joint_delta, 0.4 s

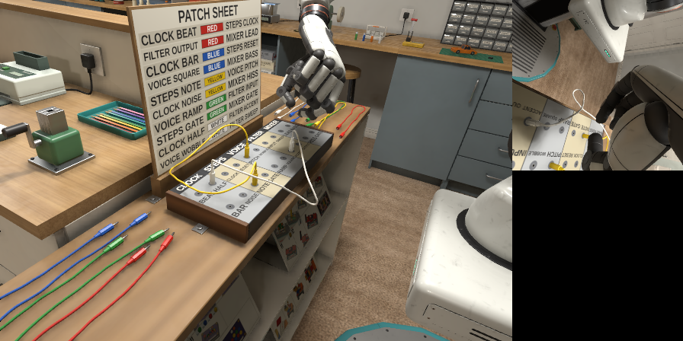R joints 26 20 100 -114 -118 18, 498 -70 156, 32 49 -81, -91 40 -12, 7, tips 24 46 155, 25 88 157, 9 61 105, -14 58 94, -30 56 84. Torso joints 459. Base. Camera 234 579 421, 40 -76 -51, -87 -50 6

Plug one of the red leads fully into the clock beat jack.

R328461469452452654499t500499500i500500500m500500500r500500499l501500500 B500500500
